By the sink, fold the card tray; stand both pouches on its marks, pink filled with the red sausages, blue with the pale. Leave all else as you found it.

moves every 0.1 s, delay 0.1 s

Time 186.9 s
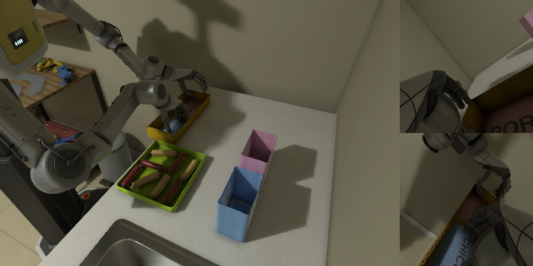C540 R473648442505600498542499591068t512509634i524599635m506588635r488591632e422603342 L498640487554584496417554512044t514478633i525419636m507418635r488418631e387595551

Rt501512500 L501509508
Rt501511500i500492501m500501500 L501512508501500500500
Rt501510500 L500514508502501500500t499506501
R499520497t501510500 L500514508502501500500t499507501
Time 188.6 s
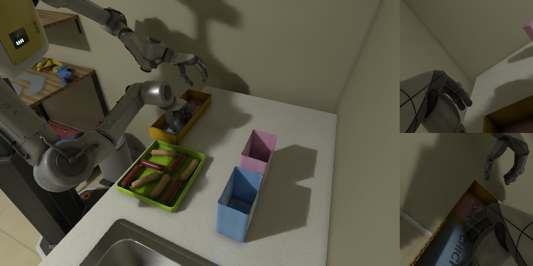C540 R480648440505600499541499591058t513517633i526593635m506589635r488591632e425600341 L498622488545589495412545515045t513486634i525425635m507423635r488423631e397579560

R542510480499499501500i499499500 L501472501503506520500t502489500m500504500r500504500
R539510481499499500500t499497500 L500473501503505518500i500501500m500501500
R533510484499499500500 L499478500502504515500t500492499i500505499m500504499
R525503487t499497500m500501500 L499484499502503511500t500501500i500501500m500501500
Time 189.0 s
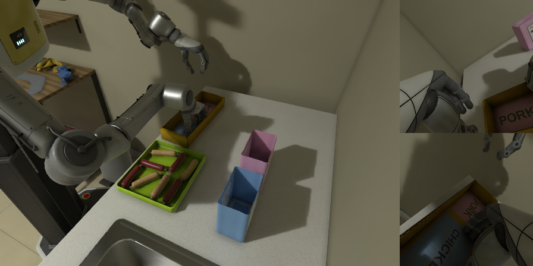C540 R496648434505600499539499592061t513515634i525594635m506590635r489590631e434593341 L498611488519598497405519524027t515473634i525430635m507430635r488429631e410556565

R513489491t499496500i500499500m500502500r499503500 Lt500499500
R504472495t499495500m500504500r499505500 L500498499t500494499i500502500m500501500
R499456499500501500500t499496500i500501500 Lt502481495i499510497m500505498
R496452498500504500500t501505500i500496500m500496500r500496500 Lt500500501i500499500m500499500
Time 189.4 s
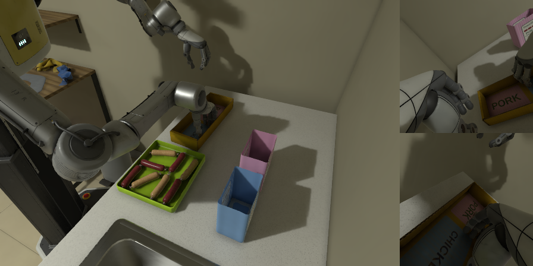C540 R504643431504600498539500592066t512510634i525593635m506592635r489593631e438588339 L498608488509600498404509527021t515469634i525432635m507431635r488430631e413548566

R495453495500510501500t502510500i500493500m500491500r500491500 Lt499505502
R496458493501515502500t502512500i500490500m500488500r500488500
R498465491501518502500t502511501i500489501m500489500r500489500
R498470490501519502500t501509501i500489500m500489500r500489500
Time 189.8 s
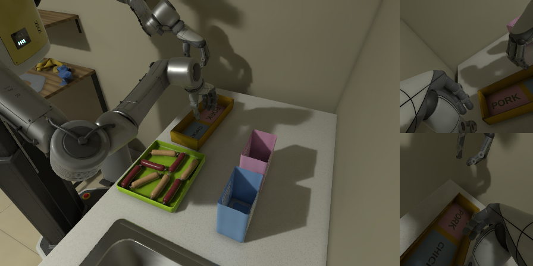C540 R502623430504600499550499587051t513518634i525586635m506584635r489585631e440584336 L497607489510600498404510526020t516467634i525431635m507431635r488430631e413548566

R497470490501519502500t501509500i500489500m500489500r500490500
R496473491501517502500t501503500i500494500m500495500r500495500
R496478493501514501500t501504500i500495500m500496500r500495500
R497485495500510501500t500501500i500498500m500499500r500497500
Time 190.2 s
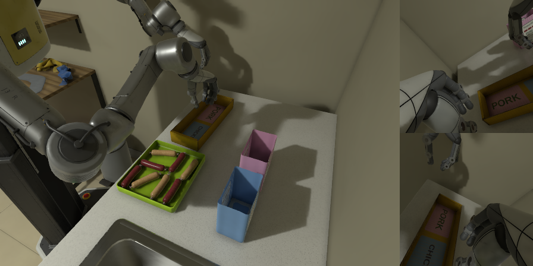C540 R501611426500600500572500570028t515528634i525573636m506572636r489573632e439584335 L498607489509600498404510526021t516468634i525431635m507431635r488430631e413548566

R498493497t501511497i499493498m500495499
Rt500502500i500498500m500499500
Rt500505499i500497499m500498499
Rt499497501i500502501m500501500
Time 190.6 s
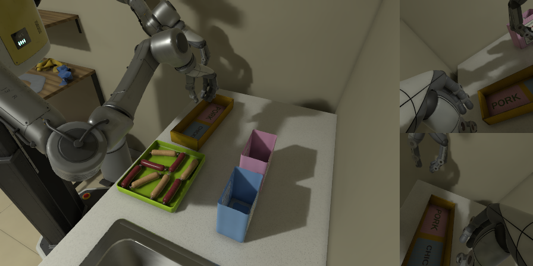C540 R501607425499600500578500563017t516535633i525568635m506568635r489570631e440583335 L498607489509600498404510526021t516468634i525431635m507431635r488430631e413548566

Rm500501500
hold
L497498499
L496498499
R498499499
hold
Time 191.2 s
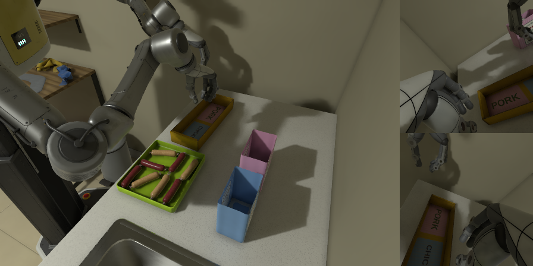C540 R501607425499600500577501563021t516532634i525569636m506569635r489570631e440583335 L497607489509600498404510526021t516468634i525431635m507431635r488430631e413548566

hold
R499500499
B499499497
B497497487
B493495472
